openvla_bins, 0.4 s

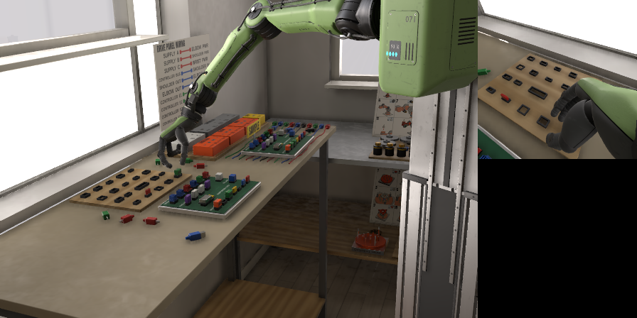R -187 10 1606, 13 97 -19, -95 17 25, 27, tips 15 26 124, 24 68 125, 7 68 125, -10 40 66. Base. Camera 545, -4 -95 -30

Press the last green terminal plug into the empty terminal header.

129 133 145 138 139 141 73 128 128 128 128 128 128 128 128 128 128 128 128 128 128 128
